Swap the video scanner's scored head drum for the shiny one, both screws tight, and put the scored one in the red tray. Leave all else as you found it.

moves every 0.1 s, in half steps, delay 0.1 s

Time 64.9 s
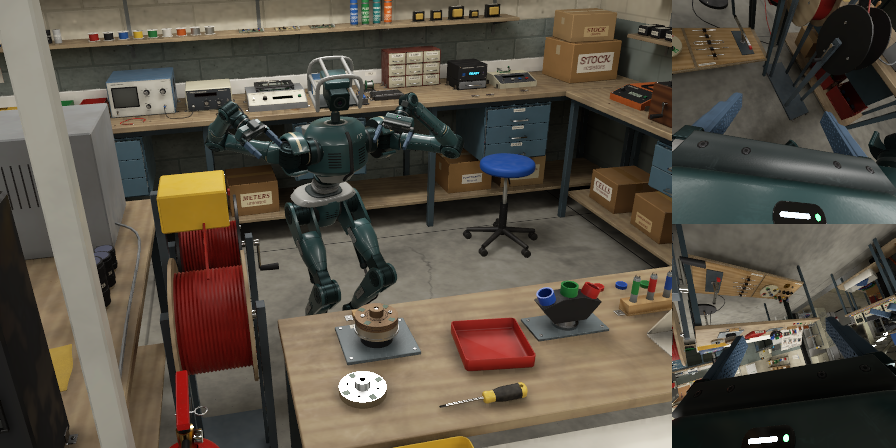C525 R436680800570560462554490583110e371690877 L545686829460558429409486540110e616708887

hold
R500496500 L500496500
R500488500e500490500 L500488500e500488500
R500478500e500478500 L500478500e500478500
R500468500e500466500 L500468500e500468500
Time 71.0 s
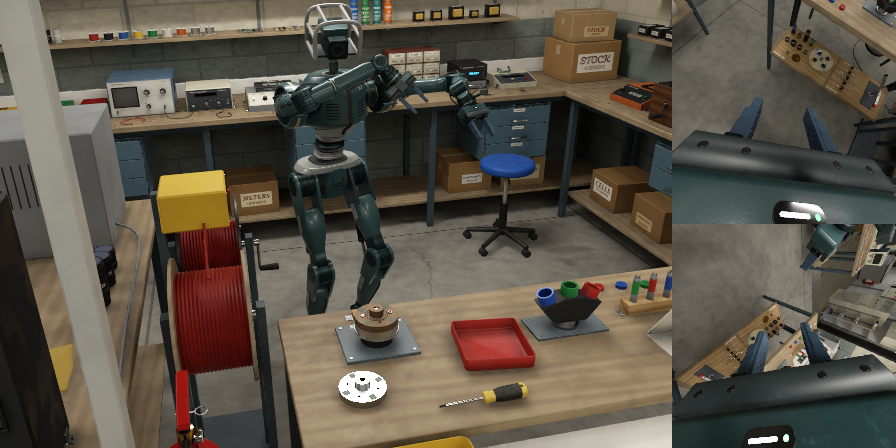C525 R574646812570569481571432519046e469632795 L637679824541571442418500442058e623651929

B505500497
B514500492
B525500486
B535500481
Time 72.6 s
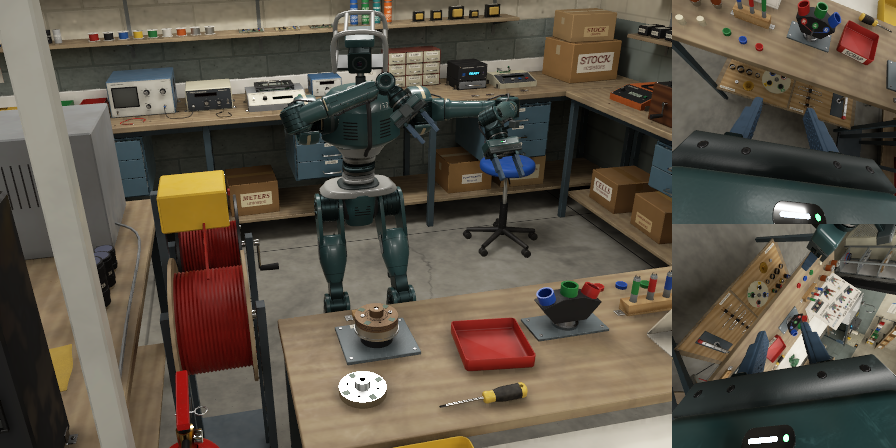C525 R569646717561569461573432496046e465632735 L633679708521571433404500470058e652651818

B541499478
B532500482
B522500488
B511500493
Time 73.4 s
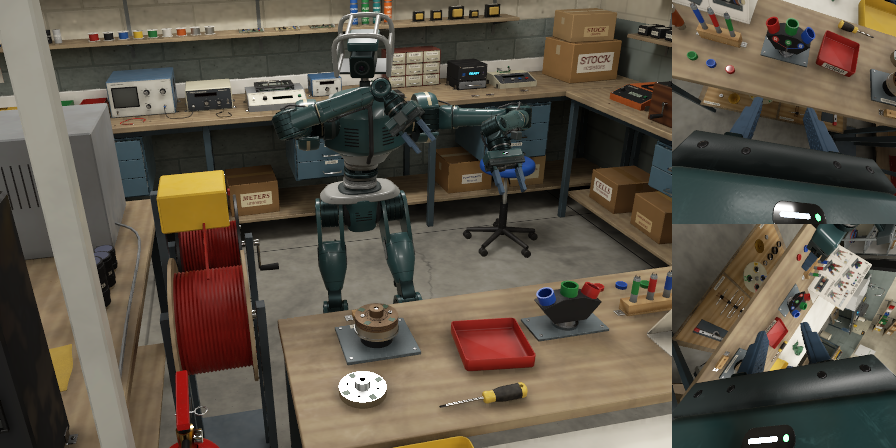C525 R563646694558568456573432491046e460632718 L627678681516570431402500478058e654651784

B538505481
B546506477
B553507473
B559507470
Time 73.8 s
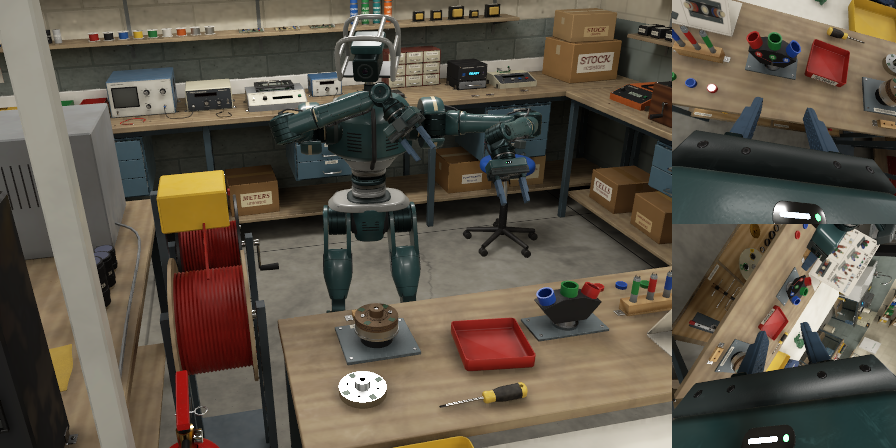C525 R560646675555569453572432486046e459632707 L623679658512571430401500484058e656651763

B564508468
B567508466
B569508465
B570508464
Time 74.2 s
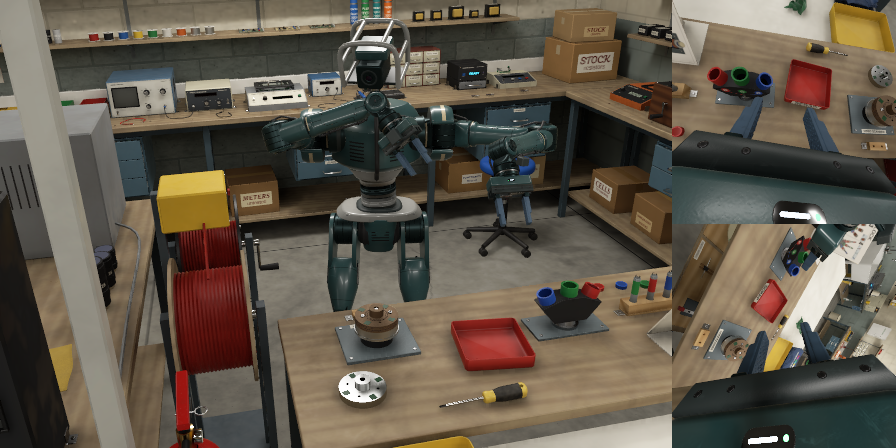C525 R553646644550569448571432479046e456632687 L614679621505571429400500493058e657651724

B570508465
B568508466
B564508467
B559507469
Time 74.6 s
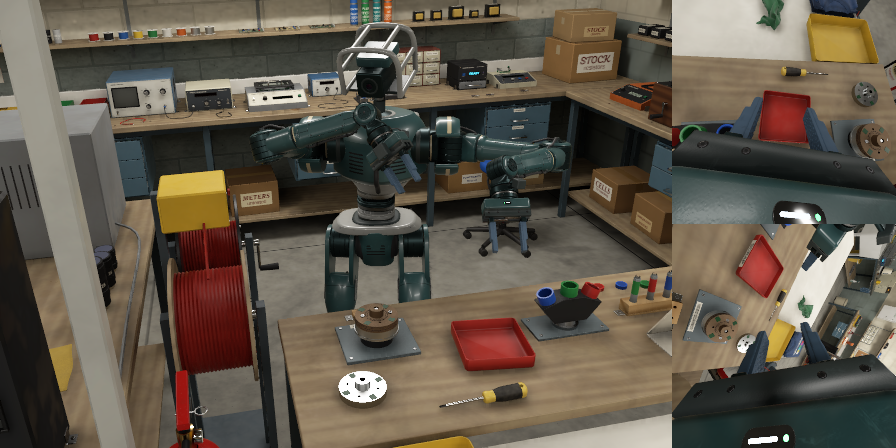C525 R542647613545569443568432472046e449632665 L600679584497571429400500504058e653651681

B553507473
B546506476
B538505480
B530504485
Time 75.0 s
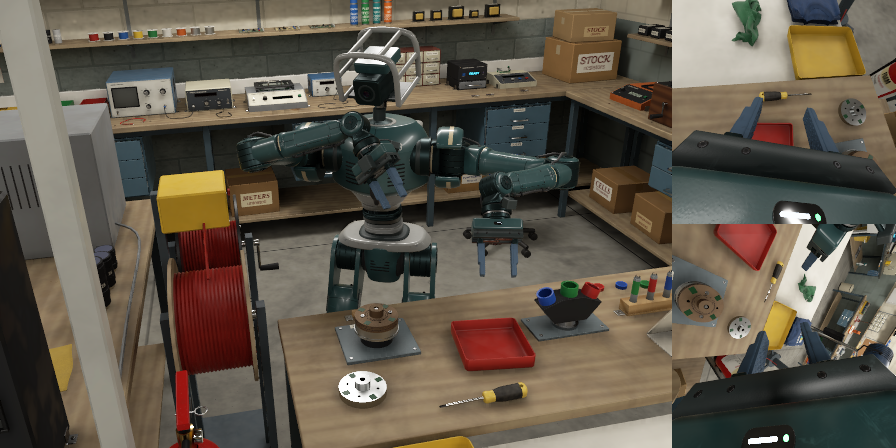C525 R530647588540569439565432466046e441632646 L585679554491571430401500512058e646651642

B521503490
B511502494
hold
hold
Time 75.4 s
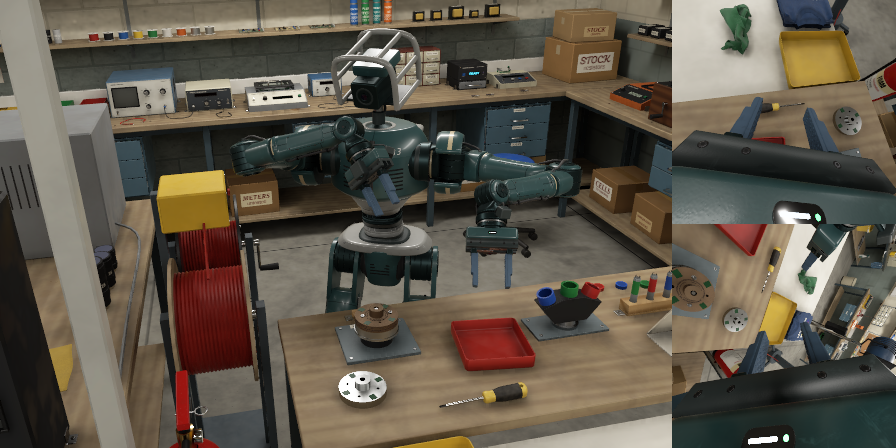C525 R527647582538569438565432465046e440632642 L582679547490571430401500514058e644651634

hold
hold
L499502498
hold
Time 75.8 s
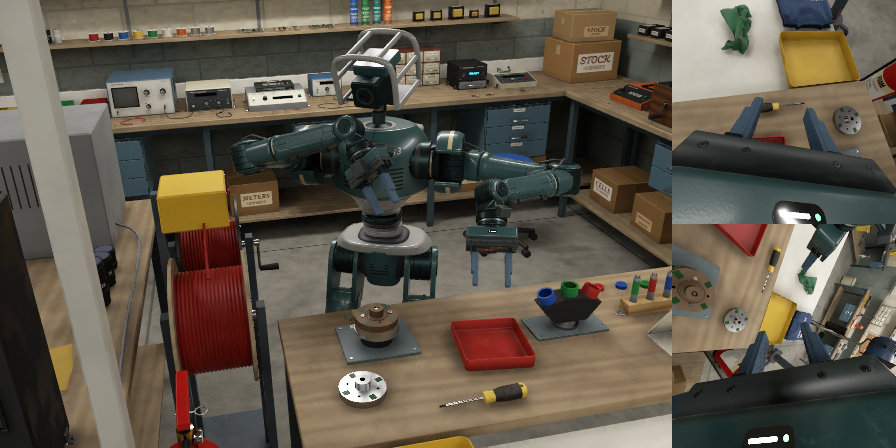C525 R527646583538569438565432465046e440632642 L582679548490571430401500514058e644651634

hold
hold
B499505494
B497513484
B496519477
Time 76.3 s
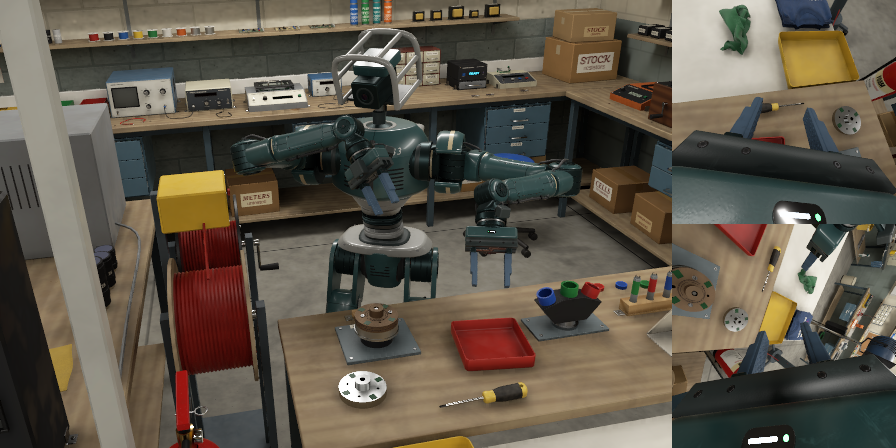C525 R527646583538569438564432464046e440632643 L581679547489571430401500516058e644651633

B496519478
B497513485
hold
hold
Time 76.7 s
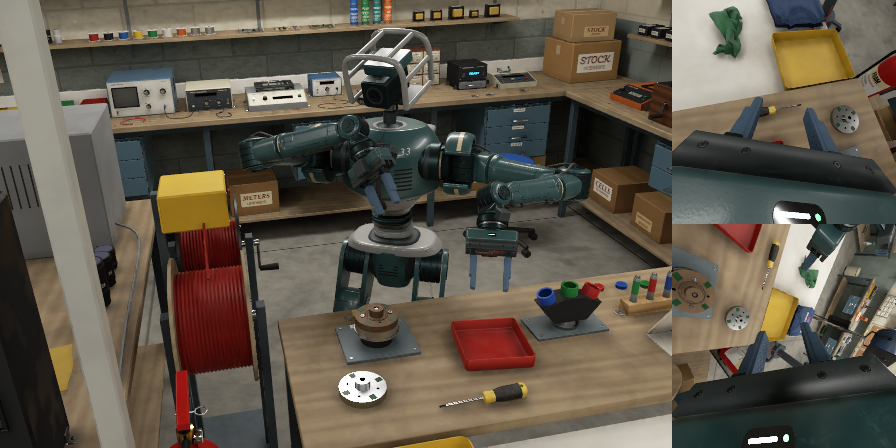C525 R528646583534569436562432461046e444632648 L580679544485571431402500521058e647651626

hold
hold
hold
hold
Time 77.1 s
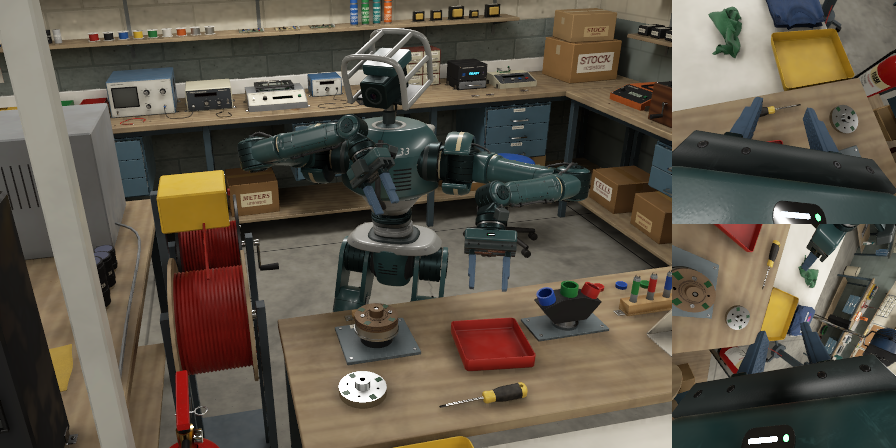C525 R527646583534569436562432461046e443632648 L579679544485571431402500521058e647651626

hold
R494502496500504500500 L504510492508504493500
R488506490499508503500 L509524484517508487500
R484508487499510503500 L512538476528514479500
R484506487499508503500 L516550473537522473500
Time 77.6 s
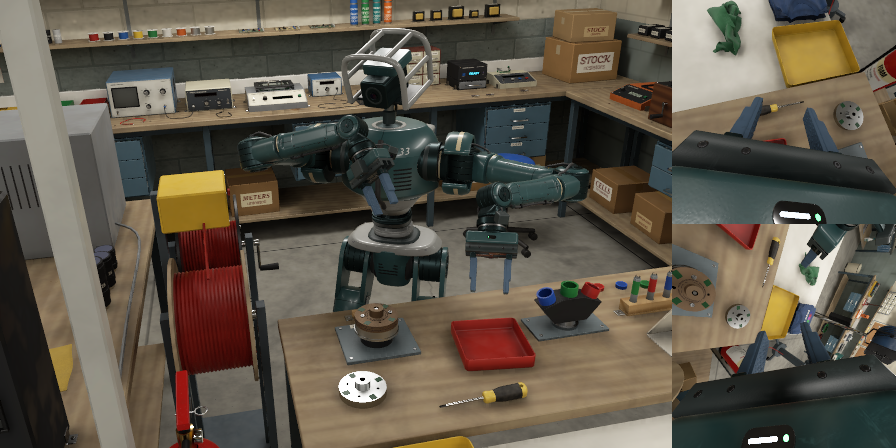C525 R526647582532569435562433459046e443632648 L580681543487575435403503524058e645650624

R491504493 L514556474540532476500
R497502497500502500500 L514560475540540481500
L515560477535546485500
L516558479528550490500
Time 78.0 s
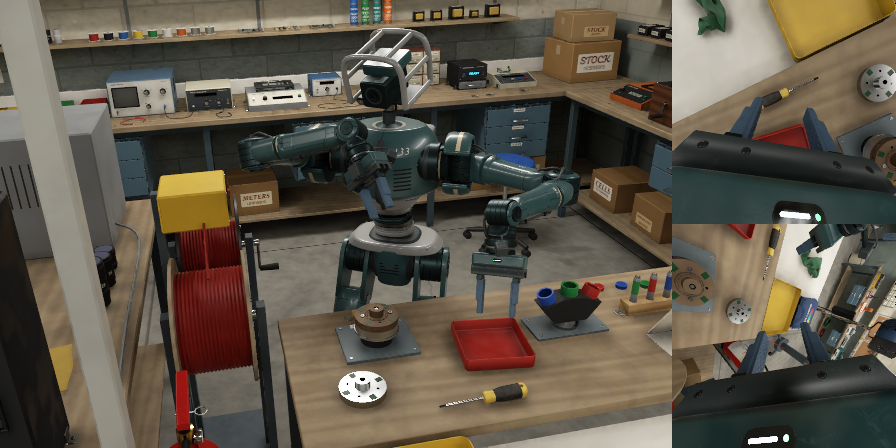C525 R524648580529569433561433457046e443632648 L583693537489592462412509546058e636650616

L517558483521552494500
L518558485516554498500
L519556489509556501500
L520556490503558503500
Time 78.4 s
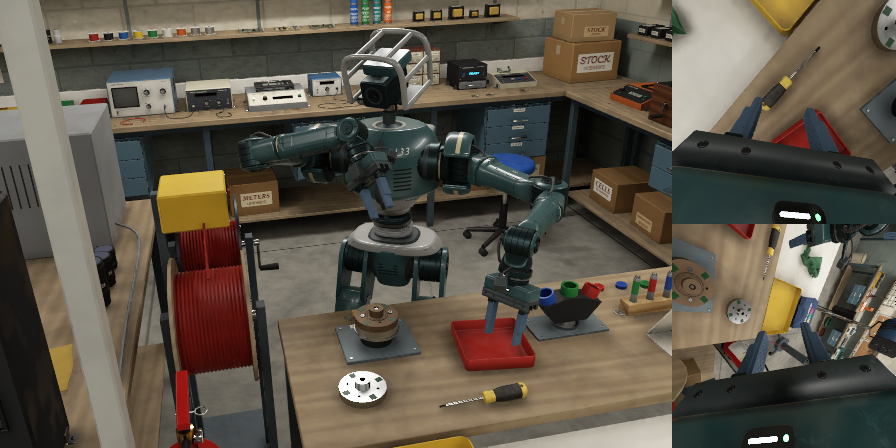C525 R524648580529569433561433457046e443632648 L586705534483597484436502577058e628654610

L521552492501554504500
L519546495499546503500
L516536496497536503500
L512524498497524503500
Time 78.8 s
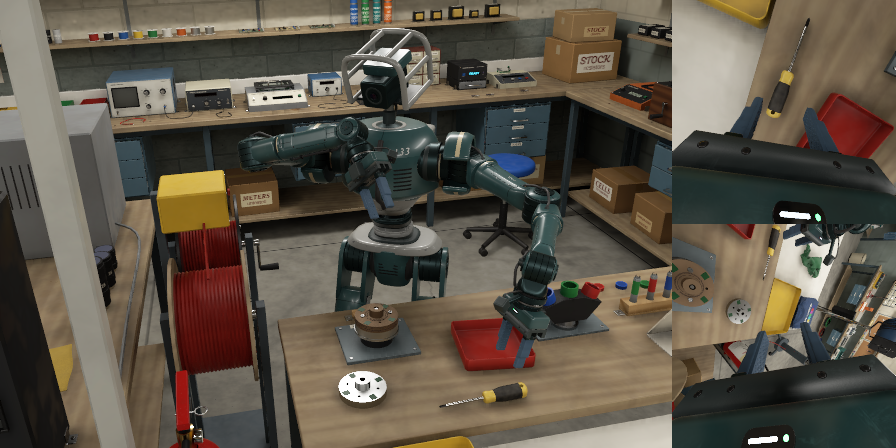C525 R524648580529569433561433457046e443632648 L590716532476597493469499595058e623659608

L506512500498512501500
hold
hold
hold
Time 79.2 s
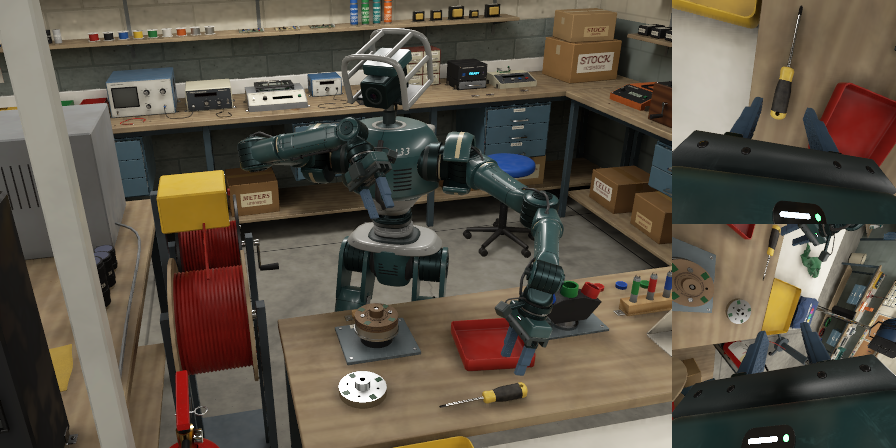C525 R524648580529569433561433457046e443632648 L592720532475597495480500598058e622661608

hold
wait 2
L495520498500500500496
L490542495
L485562495
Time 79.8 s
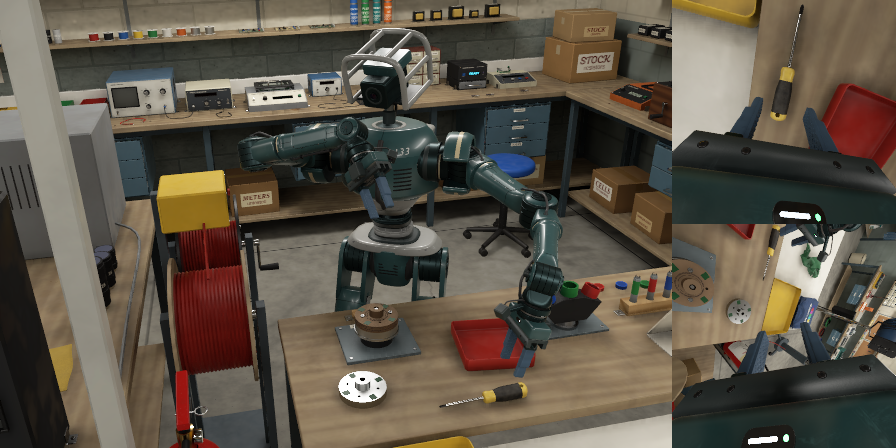C525 R524648580529569433561433457046e443632648 L591722532475597495480500598054e622662608

L483566494
L483562496
L486552497
L491538499
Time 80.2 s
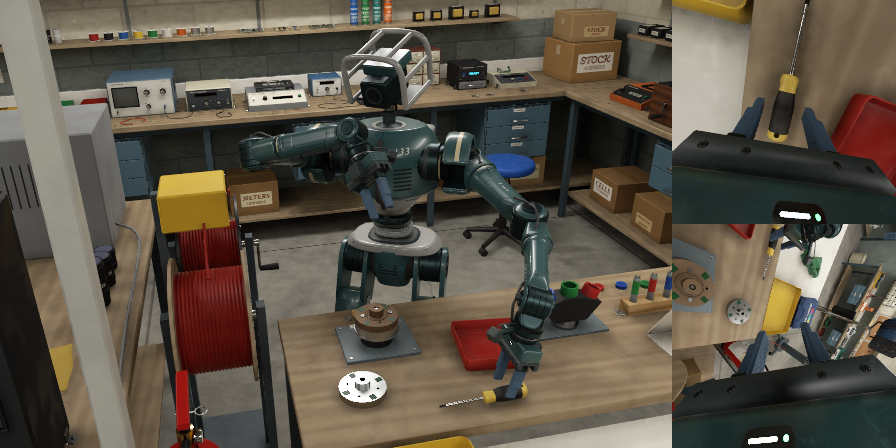C525 R524648580529569433561433457046e443632648 L588735530475597495480500598054e616668606

L493526498
L497514499
hold
hold
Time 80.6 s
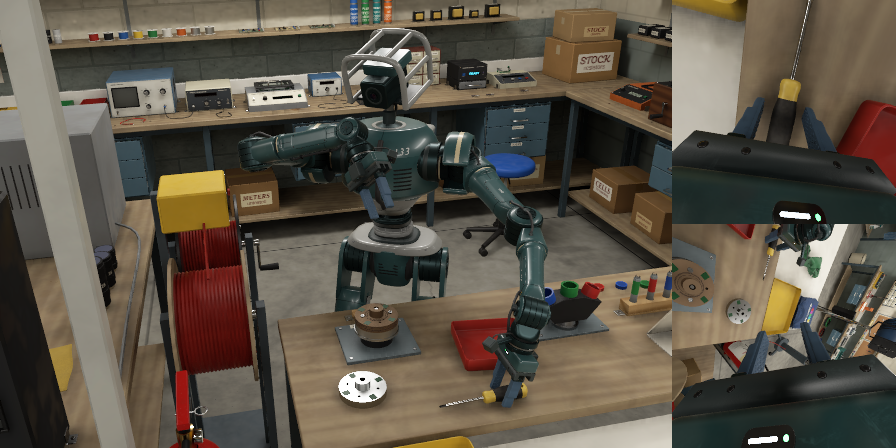C525 R524648580529569433561433457046e443632648 L587740530475597495480500598054e613671605

L502498499500500500460
L500498500500500500460
L500500500500500500460
L500500500500500500460
